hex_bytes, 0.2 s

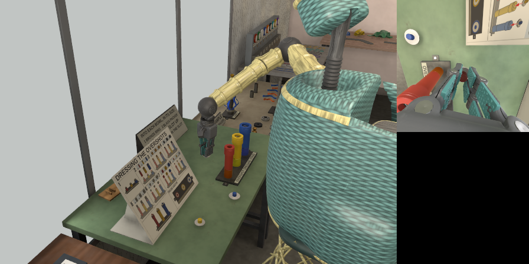R 41 910 1505, 0 100 1, -75 -1 66, 14. Base. Camera 1064, 0 47 88, 100 0 0

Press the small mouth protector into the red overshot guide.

77073F61C800800800EF0800800800
